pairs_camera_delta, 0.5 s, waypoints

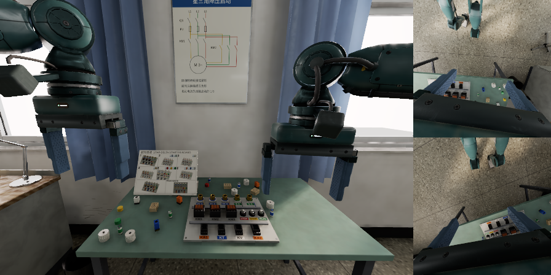R 173 96 283, 0 97 22, -99 -4 15, 110. L -201 53 264, 0 97 23, -99 -4 15, 110. Base. Head 9 13. Camera 600, 0 -97 -22

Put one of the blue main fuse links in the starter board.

R: position x=+1 y=+0 z=+1 rotation rx=-0.1 ry=+0.0 rz=+0.1 | L: position x=+1 y=+0 z=+1 rotation rx=-0.1 ry=+0.0 rz=+0.0 | base forward=+102 left=-24 turn_left=+1.6
